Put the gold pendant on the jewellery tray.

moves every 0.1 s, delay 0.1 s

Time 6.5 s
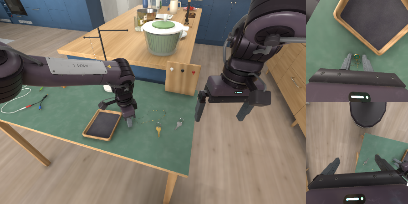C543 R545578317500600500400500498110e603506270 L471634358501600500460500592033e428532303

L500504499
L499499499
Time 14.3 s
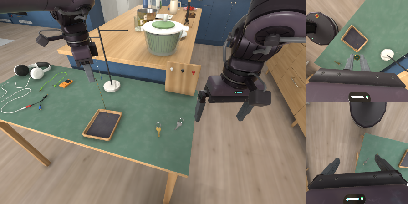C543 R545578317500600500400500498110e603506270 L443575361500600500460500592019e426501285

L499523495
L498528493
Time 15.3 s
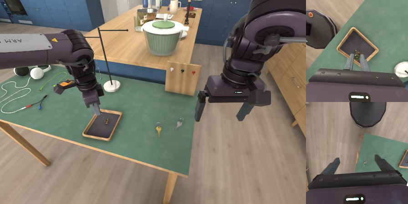C543 R545578317500600500400500498110e603506270 L441612354500600500460500592019e407519290

L496533488e489525505
L496528489500500500500e491520503
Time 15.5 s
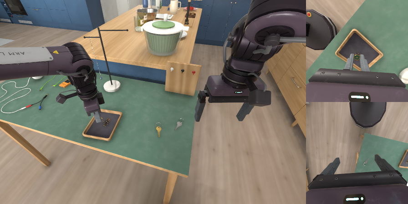C543 R545578317500600500400500498110e603506270 L440622351500600500460500592019e404524291

L496523492e495515503
L498518494e497514503
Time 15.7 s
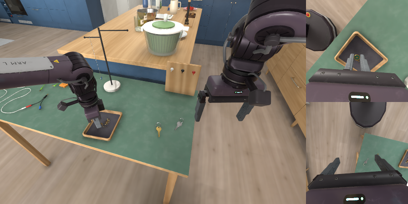C543 R545578317500600500400500498110e603506270 L439627350500600500460500592019e402529291

L499512496e498513503
L500508498e499511503
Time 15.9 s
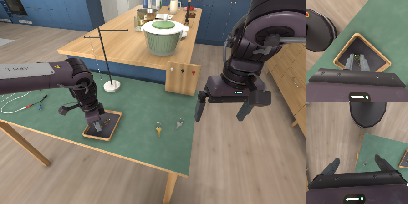C543 R545578317500600500400500498110e603506270 L439632348500600500460500592019e401531291

hold
hold
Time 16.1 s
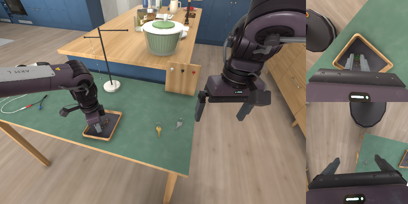C543 R545578317500600500400500498110e603506270 L439633348500600500460500592019e400534292

L500499499500500500497
hold
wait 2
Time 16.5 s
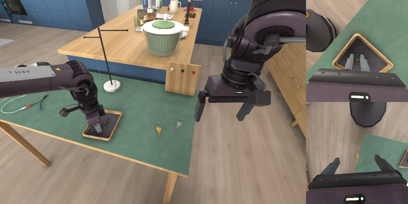C543 R545578317500600500400500498110e603506270 L439633348500600500460500592019e400534292

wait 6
L501499499500500500511
hold
L500500499
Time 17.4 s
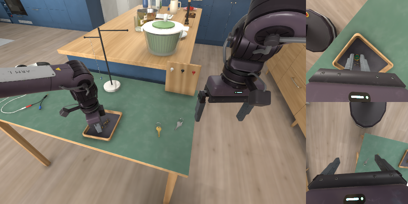C543 R545578317500600500400500498110e603506270 L439633348500600500460501592019e400534292

hold
hold
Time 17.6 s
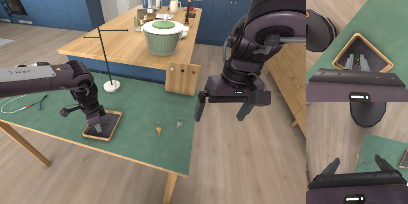C543 R545578317500600500400500498110e603506270 L439633348500600499460501592026e400534292

hold
L500496499
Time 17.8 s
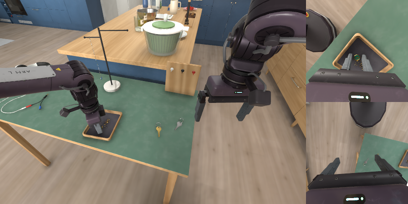C543 R545578317500600500400500498110e603506270 L439633348500600499460501592030e400534292

L500491499
L500482498
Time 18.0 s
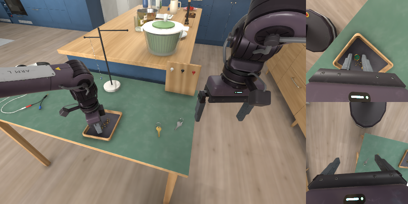C543 R545578317500600500400500498110e603506270 L439633348500600499460501592030e400534292

L501471498
L503462495
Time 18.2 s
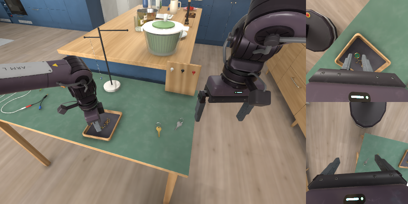C543 R545578317500600500400500498110e603506270 L439628348500600500460501592030e399533291

L505457488
L507458484e499477488
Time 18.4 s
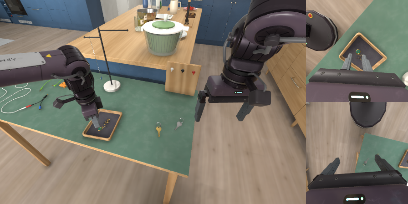C543 R545578317500600500400500498110e603506270 L440619347500600500460500592030e399529289

L508465482e502474488
L507473484e503479490
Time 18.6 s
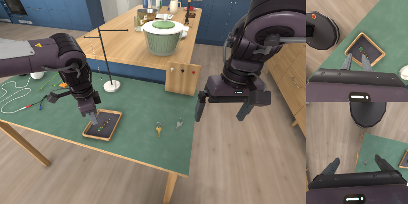C543 R545578317500600500400500498110e603506270 L441610343500600500460500592030e398524286

L505482488e503487494
L502491493e503493497
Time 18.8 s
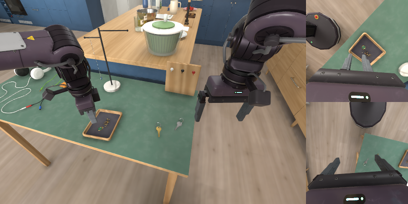C543 R545578317500600500400500498110e603506270 L442606341500600500460500592030e398519283

hold
L500499499
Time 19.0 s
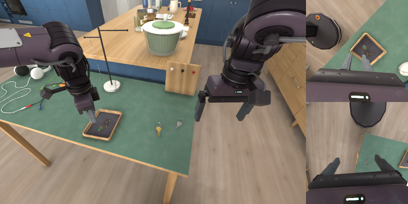C543 R545578318500600500400500498110e603506270 L443603339500600500460500592030e398517282

hold
hold
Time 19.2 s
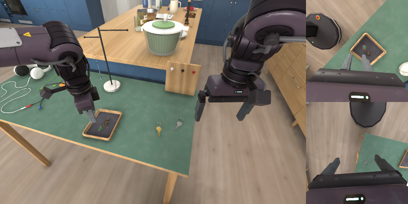C543 R545578318500600500400500498110e603506270 L443603339500600500460500592030e398517282

hold
hold
